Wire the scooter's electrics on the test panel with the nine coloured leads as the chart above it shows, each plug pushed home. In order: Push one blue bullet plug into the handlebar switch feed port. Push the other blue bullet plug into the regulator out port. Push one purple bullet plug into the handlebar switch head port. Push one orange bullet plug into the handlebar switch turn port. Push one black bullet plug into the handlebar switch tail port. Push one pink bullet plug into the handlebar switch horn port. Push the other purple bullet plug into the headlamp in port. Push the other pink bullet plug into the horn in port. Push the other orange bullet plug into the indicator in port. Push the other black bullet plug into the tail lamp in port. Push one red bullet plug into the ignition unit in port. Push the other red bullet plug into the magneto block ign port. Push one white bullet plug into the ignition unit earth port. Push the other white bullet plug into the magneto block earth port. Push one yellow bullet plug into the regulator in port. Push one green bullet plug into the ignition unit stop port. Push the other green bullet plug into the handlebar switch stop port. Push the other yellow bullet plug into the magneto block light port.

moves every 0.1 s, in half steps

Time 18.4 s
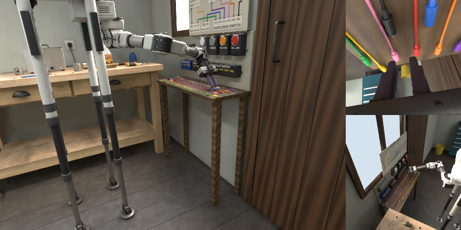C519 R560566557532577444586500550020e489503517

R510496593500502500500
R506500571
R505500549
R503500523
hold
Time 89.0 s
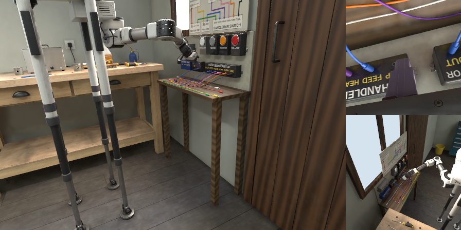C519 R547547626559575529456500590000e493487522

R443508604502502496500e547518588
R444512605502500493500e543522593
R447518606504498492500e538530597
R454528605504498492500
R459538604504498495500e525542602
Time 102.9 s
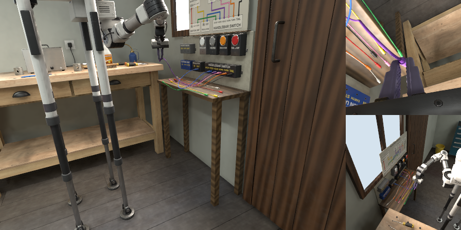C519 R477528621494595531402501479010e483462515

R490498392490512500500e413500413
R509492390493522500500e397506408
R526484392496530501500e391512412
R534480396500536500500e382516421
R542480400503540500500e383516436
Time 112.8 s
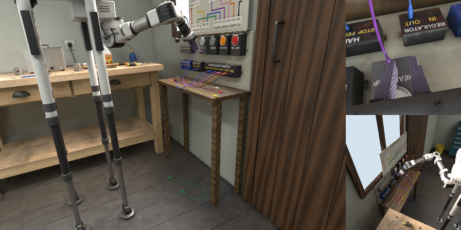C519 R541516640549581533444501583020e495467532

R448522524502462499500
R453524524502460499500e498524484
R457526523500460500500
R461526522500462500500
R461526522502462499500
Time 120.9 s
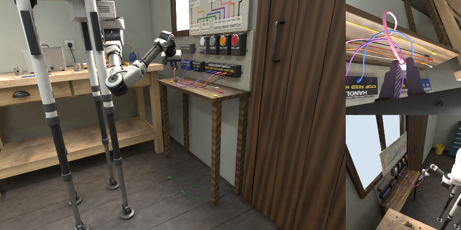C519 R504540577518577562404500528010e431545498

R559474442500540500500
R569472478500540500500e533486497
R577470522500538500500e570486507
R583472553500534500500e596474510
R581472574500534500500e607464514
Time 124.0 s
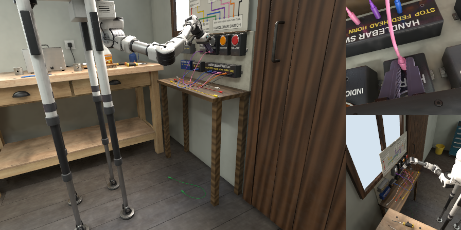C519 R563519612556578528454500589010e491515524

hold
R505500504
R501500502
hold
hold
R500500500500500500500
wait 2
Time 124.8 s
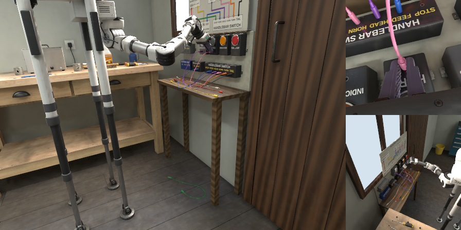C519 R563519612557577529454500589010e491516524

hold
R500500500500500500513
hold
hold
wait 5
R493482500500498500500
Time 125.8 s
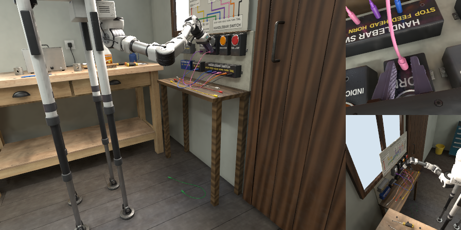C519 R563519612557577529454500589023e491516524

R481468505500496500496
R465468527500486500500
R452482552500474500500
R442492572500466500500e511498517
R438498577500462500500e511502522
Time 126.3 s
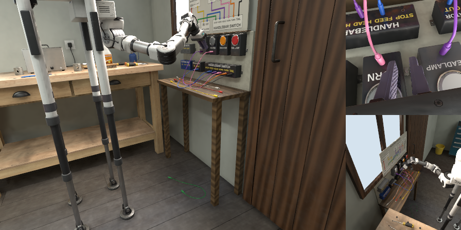C519 R554514620551577537441500581019e493514526

R439502574500462500500e510504520
R441508568500460500500e507510520
R444512565500460500500e507512522
R443518564500460500500e508514527
R441522570500460503500e510514530
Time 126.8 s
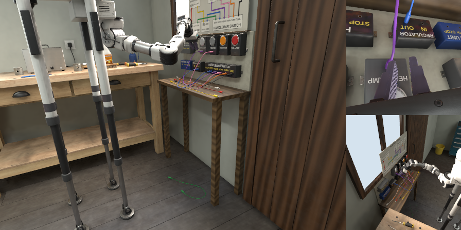C519 R539516638536578552417501556019e495516532

R439526574498460501500e512512536
R439530579498462501500e514512545
R442538579498462501500e512516546
R449548574498460501500
R455554570500460500500
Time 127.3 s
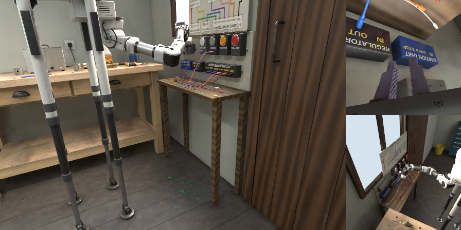C519 R524525657515579560403500524019e498520543

R462562562500462500500
R467568555502462499500
R474576545502460499500e492534529
R479582539503460500500e492532526
R486588531503462500500
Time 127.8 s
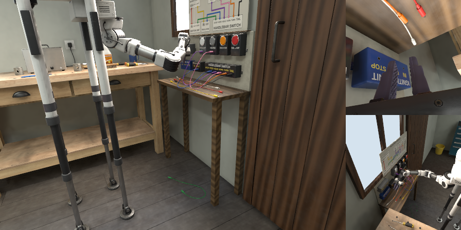C519 R516543671493578562401500489019e497528552

R489592526503462500500
R495588519503464500500
R495582514503468500500
R499564508503476500500
R501544504502484499500e497506512
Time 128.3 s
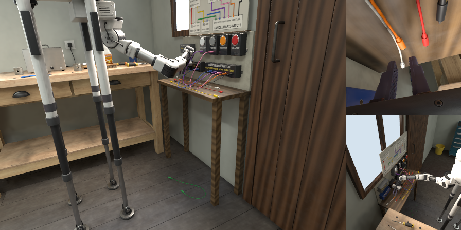C519 R514564675474577559408500460019e494537559

R501522502500492500500
hold
hold
hold
hold
R498510507500498500500
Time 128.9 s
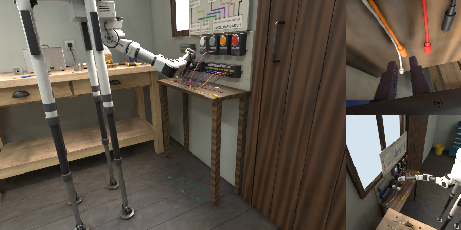C519 R514567676472577558410500457019e494536560

R495518516500494500500
R493524518500494500500
R497520512
R498518507500498500500
R498516504
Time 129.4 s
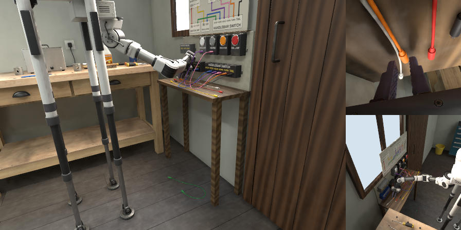C519 R513571679470577557411500454019e494538563

hold
hold
hold
R500500500500500500495
hold
hold
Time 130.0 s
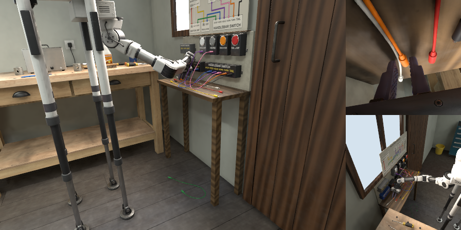C519 R513573679470577557411500454014e494538563

hold
hold
R495500496
R487500493
R483500491
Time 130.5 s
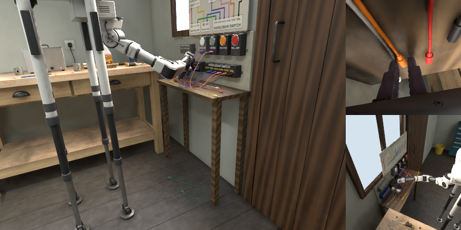C519 R511573678470577557411500454014e493539562

R482500493
R489506496
R496510498
R499508498
hold
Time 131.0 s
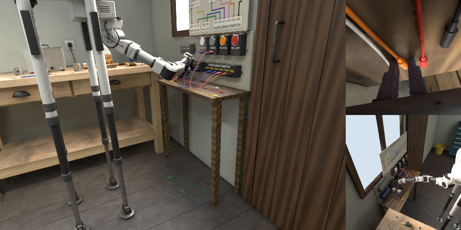C519 R509574677470577557411500454015e492541561

hold
R500502500500500500485
hold
hold
hold
hold
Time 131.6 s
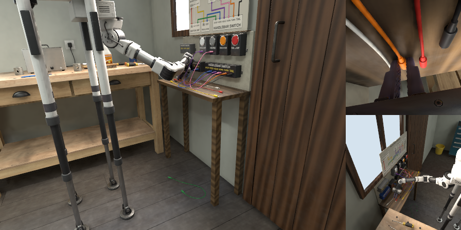C519 R509574677470577557411500454010e492541561

hold
hold
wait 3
R500482500
R498460501e513478497
R493434500498502497500
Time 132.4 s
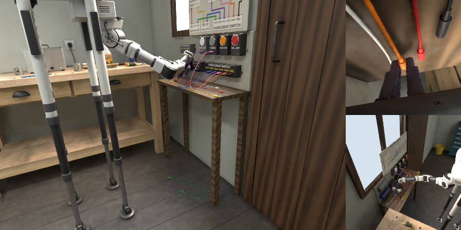C519 R509569677470577557411500454010e493539561

R484422495495502496500
R477416473496506498500
R471416449498510501500e504478449
R469424426501512502500e491490426
R466436413504510502500e480502417
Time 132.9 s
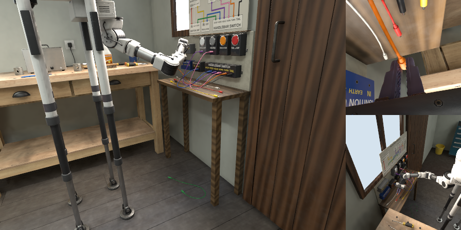C519 R503549666476578557408501461010e495532551

R462452403507508502500e465516411
R459462400505506504500e454522410
R455478398505506504500e442528411
R455492398502506503500e432532411
R461512399501508502500e421536417
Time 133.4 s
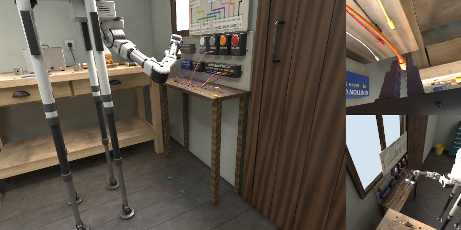C519 R492542640479575562405501468010e482538528

R468522401498510501500
R476526400497512500500
R485520398497516500500
R502512393496522501500e401514432
R516504389496528501500e402504437
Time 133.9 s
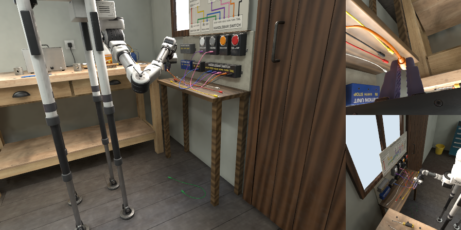C519 R489547614489576564402500483010e458546510

R531496389498532501500e406500446
R539488393500536500500e414498457
R547482394500536500500e426494466
R549482392498536501500e435490471
R549482392498534501500e443488475
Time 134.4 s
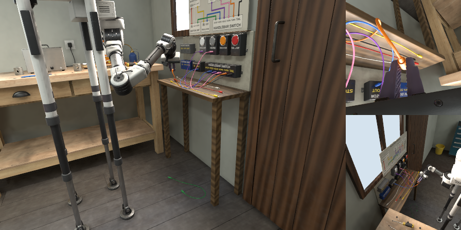C519 R499543587508577564401500514010e437545499

R548482395500532500500e451488479
R548482395500530500500e461492485
R550482397500528500500e478510501
R558478405500530500500e497506502
R573474421500534500500
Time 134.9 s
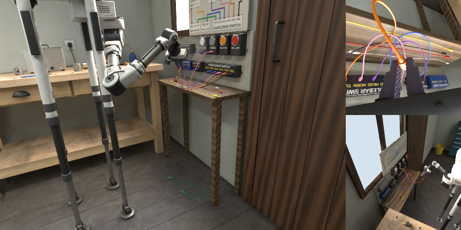C519 R513538562525576559408499539010e429545497

R590468459499536498500
R602466498499536498500
R602468535500534500500
R598470556500532500500e593456507
R594470567500530500500e595454513
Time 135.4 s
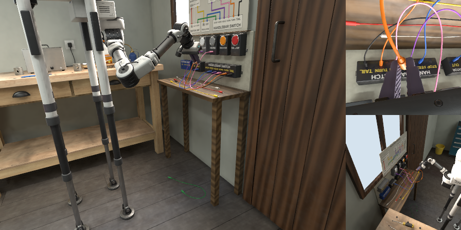C519 R535531564539577550422499563010e446535496

R593470570500530497500e595456523
R593470570500532497500e597456532
R592472568500534500500e596454540
R587474565500534500500e592450545
R578476559500532500500
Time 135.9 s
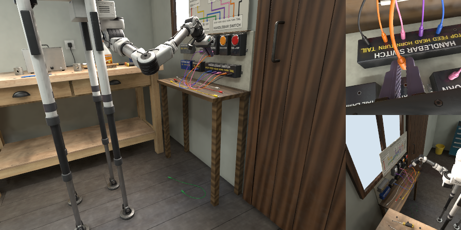C519 R560523581553577535445500583010e471523504

R560482545500524497500
R541486531500516497500
R521492517
R506498508500504500500
hold
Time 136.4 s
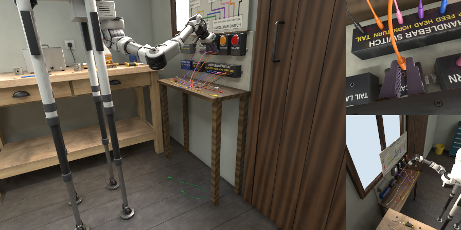C519 R568520587557577529454500589010e480518510

hold
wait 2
R514496499
R526492498498500501500
R528492501
R521494504
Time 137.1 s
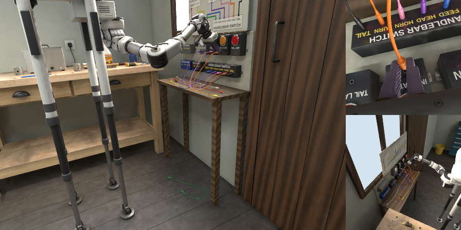C519 R572519587556577529454500589010e482516512

R516498505
R515500506
R515500506
R514500509
R517500509
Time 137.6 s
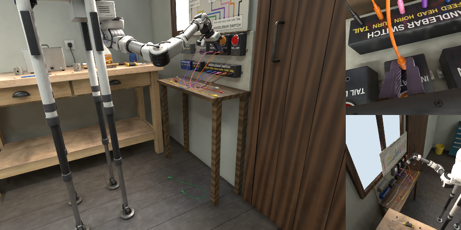C519 R575519588556578529454500589010e485515514

R518500511e508492507
R517500509
hold
R505500504
R501500502
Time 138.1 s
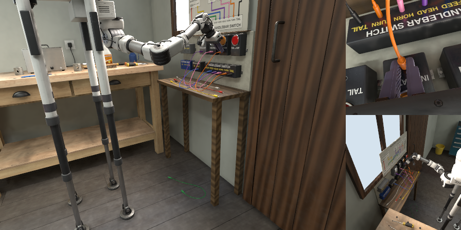C519 R576519589556578528454500589010e485514515

hold
hold
R500500500500500500500
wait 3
R500500500500500500514
hold
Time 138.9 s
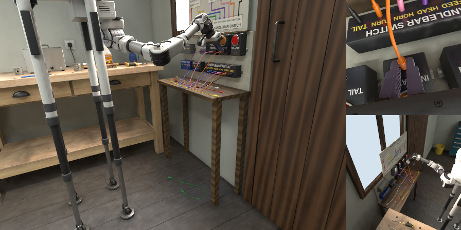C519 R576519589556578529454501589010e485514515

hold
hold
hold
hold
R492482499500498500500
R480468503502496499500
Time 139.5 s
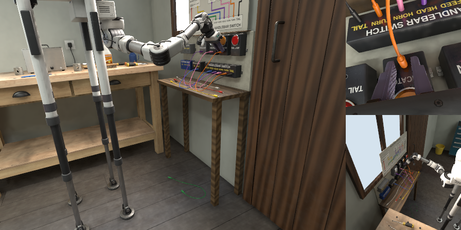C519 R575517588556577529453501588024e485514514

R456470518500488500500
R435488540500480500500
R417502556498472501500e490512493
R407510563500466503500e490514493
R401514565498464504500e492520499
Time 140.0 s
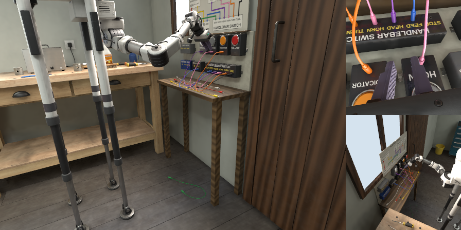C519 R556515600548578540436500576024e483515512

R403522567498462504500e494524502
R404528568497462502500e496526508
R407536566497462502500e497526510
R408540568498460504500e501526517
R413546567495460504500e503526518
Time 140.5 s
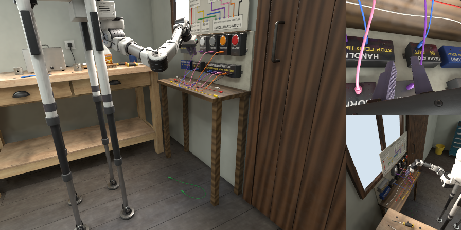C519 R532524617531580551414500551024e482522514

R417552569495460504500e507526525
R422556569497462502500e507528530
R427560573497462502500e511530534
R433562574498462501500e512528539
R440566576498462501500
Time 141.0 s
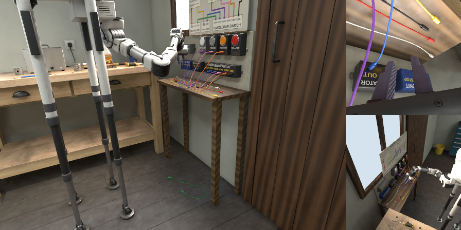C519 R513539635511582556402500519024e484529522

R449570574500464500500
R456578574503464500500
R465580569507464500500
R478582560510468500500e491540532
R488578544510472500500
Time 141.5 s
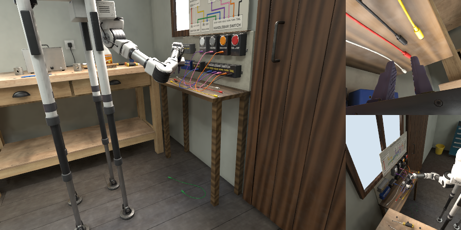C519 R504559652493580560401500489024e485539533

R498562527510480500500
R503544513508486501500
R504522505
R503508500
hold
R500500500
R500502503
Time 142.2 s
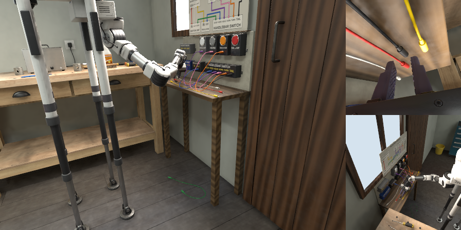C519 R504567655487577563402500480024e482544535

R497512512
R494524522
R494528522500502500500
R497526515
R499522506
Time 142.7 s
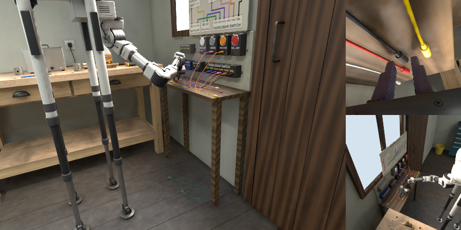C519 R503572659488577563402500481024e481546538

R501520502
R500512500
hold
hold
R500504500500500500476
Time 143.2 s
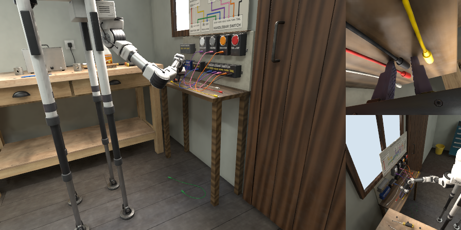C519 R503574659488576563402500481024e480547538

hold
hold
hold
hold
hold
hold
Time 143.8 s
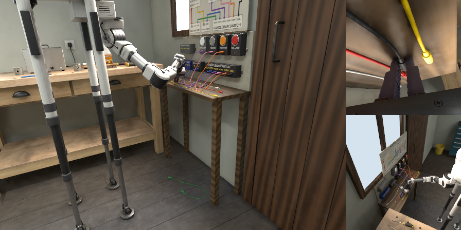C519 R503574659488576564402500481010e480548538

hold
R500484500
R499460498497498500500
R493436488499494498500e524466492
R487424473500492500500e520462480
R479414453500492500500
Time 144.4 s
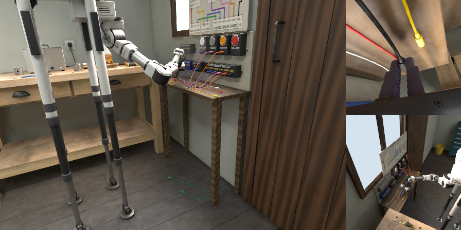C519 R502563656486577562402501478010e484542536

R470412440500492500500
R464418427501494502500
R461432419
R461462412e451498429
R461492406500500500500e432510424
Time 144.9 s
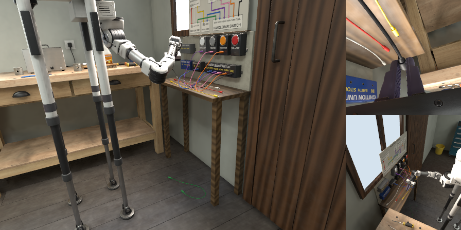C519 R493545638484577562403501475010e478538522

R469512403500504500500e413520423
R478516399498508501500e404522427
R496510392498514501500e397514430
R511504389498520501500e396508436
R528496388498526501500e403502446
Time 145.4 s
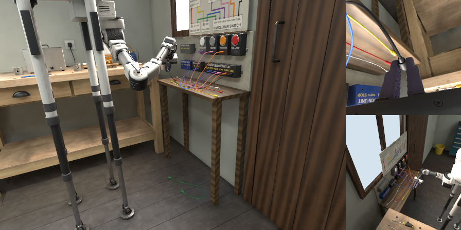C519 R489547612490577564401501484010e454542504

R539490390500530500500e413496455
R548486391500532500500e422492464
R549484392500532500500e433490471
R550484394498532501500e442488476
R550484394500530500500e450488480
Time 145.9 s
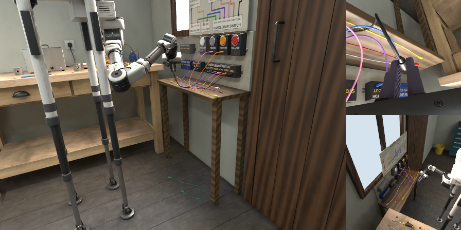C519 R501544584508577564401500511010e434540495

R549484392500528500500e460490488
R549484392500526500500e475518507
R550484394500524500500e490530520
R550486397500524500500e499522516
R562482403498528501500
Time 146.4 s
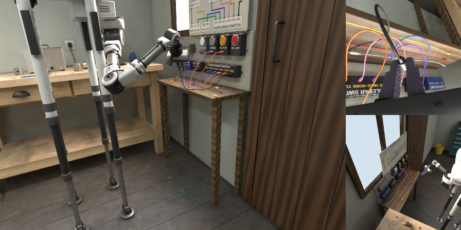C519 R513539557522576561406500534010e428543496

R574478416498530501500
R593472447497534500500
R607470479499536498500
R612468512499536498500e578456496
R612470535500534500500e582456503
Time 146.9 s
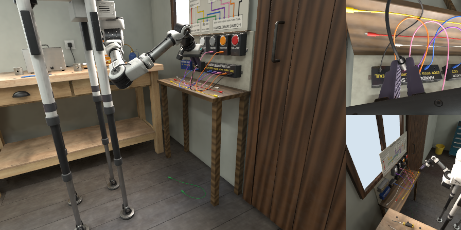C519 R537532546537577552419500559010e441535493

R611470546500534500500e588454511
R609470548500534497500e587458519
R609470548500534497500e588456526
R608470549500534497500e587454532
R601472546500532500500
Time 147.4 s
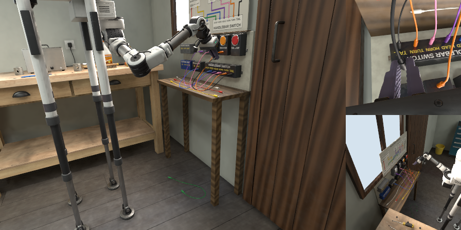C519 R564525557551577538440500580010e463523498

R590476542500528500500
R568480533500520497500
R547486522500514497500
R524492512
hold
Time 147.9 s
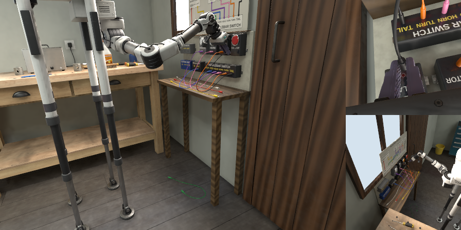C519 R580520564557577530453500589010e476516506

hold
hold
R513498500498498501500
R524496499498496501500
R527494502
R521498504500498500500
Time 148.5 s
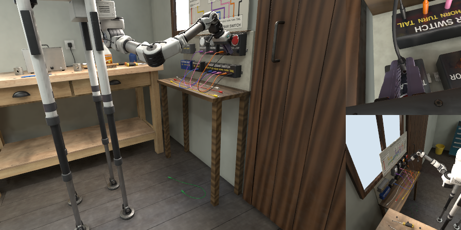C519 R584520564556577530452500588010e479514508

R518498507e513486507
R516500508
R515500506
R516500511
R517500512
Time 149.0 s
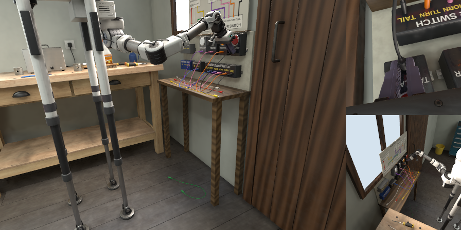C519 R587519565555578530452500588010e481512509

R520500513
hold
hold
R508500507
R504500505
